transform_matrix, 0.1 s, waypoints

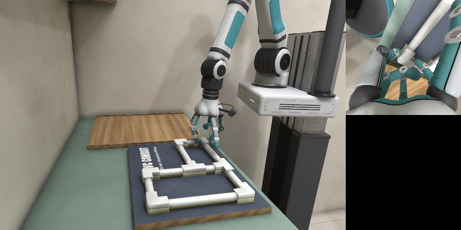R 347 197 58, 4 1 -100, 99 -14 4, 54, tips 0 -21 146, 111 -36 130, 22 30 146, -28 38 147, 20 6 93. Base. Camera 468 1034 387, 1 -96 -28, -100 -1 3
matrix: 0.136 0.990 0.040 0.347 0.991 -0.136 0.010 0.197 0.016 0.038 -0.999 0.058; gripper: 0.054; thumb: 0.000 -0.021 0.146; index: 0.111 -0.036 0.130; middle: 0.022 0.030 0.146; ring: -0.028 0.038 0.147; little: 0.020 0.006 0.093
base: 0.000 0.000 0.000

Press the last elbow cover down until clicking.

matrix: -0.073 0.997 0.030 0.345 0.997 0.073 0.007 0.193 0.005 0.030 -1.000 0.064; index: 0.112 -0.037 0.129; middle: 0.022 0.029 0.146; ring: -0.028 0.039 0.147
base: 0.001 0.000 0.000
